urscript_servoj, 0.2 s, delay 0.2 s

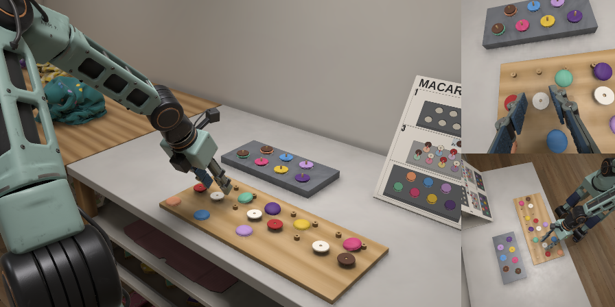R joints -63 41 -55 116 -112 -17 -31, 590 129 860, 54 -6 -84, -12 -99 0, 44. Torso joints 275. Camera -259 -383 1421, 78 43 -44, 47 -88 -3
servoj([-1.1050, 0.7134, -0.9611, 2.0186, -1.9486, -0.2970, -0.5439])
rq_move(175)
set_torso([0.275])

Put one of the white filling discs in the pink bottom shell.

servoj([-1.0518, 0.7162, -0.8888, 2.0203, -1.8914, -0.2513, -0.6045])
